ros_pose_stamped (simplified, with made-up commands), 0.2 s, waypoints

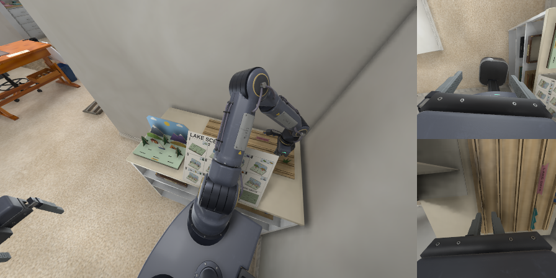R -86 -595 948, 0 0 -100, 21 -98 0, 22. L 420 150 1153, 0 0 -100, 0 -100 0, 110. Base. Head -58 52. Camera 11 -66 1588, 33 -52 -79, -85 -53 0
right_pose: {position: {x: -0.0860, y: -0.5945, z: 0.9482}, orientation: {x: -0.994, y: -0.106, z: 0.000, w: 0.001}}
right_gripper: {position: 0.0220}
left_pose: {position: {x: 0.4200, y: 0.1495, z: 1.1529}, orientation: {x: -1.000, y: 0.000, z: 0.001, w: 0.001}}
left_gripper: {position: 0.1100}
base: {forward: 0.0000, left: 0.0000, turn_left: 0.000}
head: {pan: -1.010, tilt: 0.901}

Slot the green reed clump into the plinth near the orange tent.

right_pose: {position: {x: -0.1283, y: -0.6083, z: 0.9373}, orientation: {x: -0.994, y: -0.106, z: 0.001, w: -0.001}}
left_pose: {position: {x: 0.4198, y: 0.1494, z: 1.1529}, orientation: {x: -1.000, y: 0.000, z: 0.001, w: 0.001}}
